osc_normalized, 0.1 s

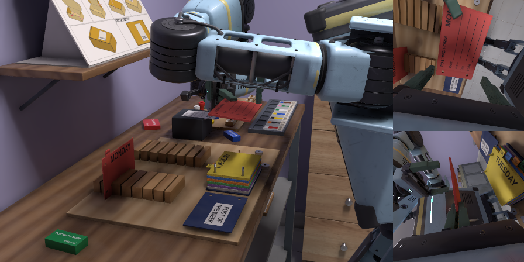R 374 -103 1047, -66 75 -5, 9 1 -100, 4. L 336 20 1091, -1 0 -100, -100 -1 1, 110. Base. Camera 73 1080 1357, 31 -90 -31, -95 -32 0

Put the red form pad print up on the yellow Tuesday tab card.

[-0.011, 0.018, 0.002, 0.001, 0.034, 0.000, 1.00, 0.000, 0.000, 0.000, 0.000, 0.000, 0.000, -0.99, 0.000, 0.000, 0.000]
